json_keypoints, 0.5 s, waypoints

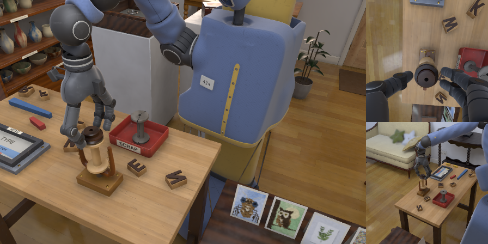R 698 -93 185, 0 0 -100, -99 -17 0, 60, tips 0 -43 176, 15 40 178, -15 40 178. Base. Camera 1063 384 646, -69 -41 -60, -54 84 4
{"arm": {"points": [698.7, -93.2, 305.2, 737.9, -86.2, 185.1, 658.8, -99.8, 185.3], "thumb": [0.0, -42.6, 176.3], "index": [15.2, 40.0, 177.8], "middle": [-15.2, 40.3, 177.7]}, "base": [0.0, 0.0, 0.000]}

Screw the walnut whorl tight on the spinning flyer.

{"arm": {"points": [699.3, -93.3, 305.6, 711.9, -59.7, 185.8, 687.6, -125.9, 185.4], "thumb": [0.0, -37.6, 176.3], "index": [15.2, 35.0, 177.8], "middle": [-15.2, 35.3, 177.7]}}
